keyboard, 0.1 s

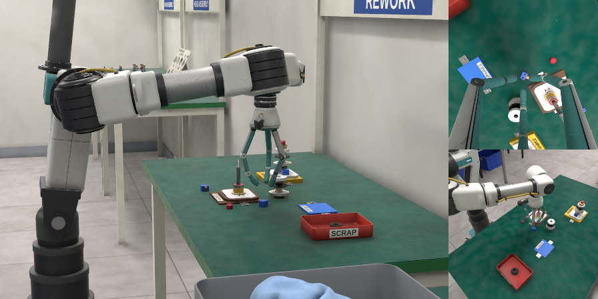R 107 463 1950, 0 100 0, -71 0 70, 31, tips 0 -23 199, 19 11 199, -19 11 199. Camera 533, 0 19 98, 100 0 0

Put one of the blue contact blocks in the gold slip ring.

> f2
